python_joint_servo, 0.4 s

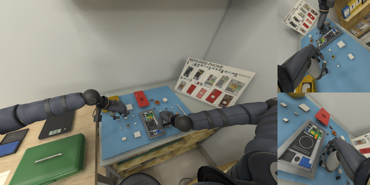R joints 78 71 -117 137 14 -64 93, 398 -250 891, 5 0 -100, 100 -2 5, 4, tips 17 33 106, 18 60 108, 6 44 73, -10 40 65, -22 39 58. L joints 83 36 -96 107 93 -47 -18, 452 9 968, 0 0 -100, -7 100 0, 4, tips 17 -33 107, 18 -61 108, 6 -43 74, -10 -41 66, -21 -39 59. Torso joints 740. Base. Camera 131 -20 1457, 71 -18 -68, -24 -97 0
right.servo_j([1.356, 1.236, -2.040, 2.400, 0.238, -1.123, 1.631])
right.gripper.move(0.004)
right.move_thumb(0.017, 0.033, 0.106)
right.move_index(0.018, 0.060, 0.108)
right.move_middle(0.006, 0.044, 0.073)
right.move_ring(-0.010, 0.040, 0.065)
right.move_little(-0.022, 0.039, 0.058)
left.servo_j([1.455, 0.620, -1.668, 1.873, 1.621, -0.821, -0.318])
left.gripper.move(0.004)
left.move_thumb(0.017, -0.033, 0.107)
left.move_index(0.018, -0.061, 0.108)
left.move_middle(0.006, -0.043, 0.074)
left.move_ring(-0.010, -0.041, 0.066)
left.move_little(-0.021, -0.039, 0.059)
torso.move(0.740)
base.move(0.000, 0.000, 0.000)

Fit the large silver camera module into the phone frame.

right.servo_j([1.362, 1.241, -2.037, 2.406, 0.248, -1.126, 1.624])
right.gripper.move(0.000)
right.move_thumb(0.017, 0.036, 0.105)
right.move_index(0.019, 0.057, 0.107)
right.move_middle(0.006, 0.044, 0.069)
right.move_ring(-0.010, 0.040, 0.060)
right.move_little(-0.020, 0.040, 0.055)
left.move_index(0.018, -0.060, 0.108)
left.move_little(-0.022, -0.039, 0.059)
